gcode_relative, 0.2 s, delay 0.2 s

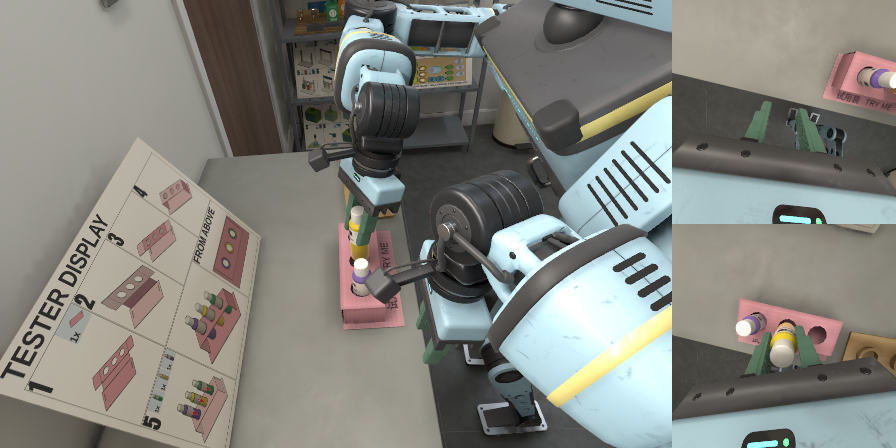R 446 112 126, 24 11 -96, 45 -89 1, 31. L 362 320 141, 15 0 -99, 3 -100 0, 36. Base. Camera 437 568 594, 7 -71 -70, -100 -1 -9

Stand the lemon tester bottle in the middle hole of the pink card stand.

T1 G91 G1 X0.6 Y-0.8 Z-9.3 A0.0 B0.0 C0.0 S23.1
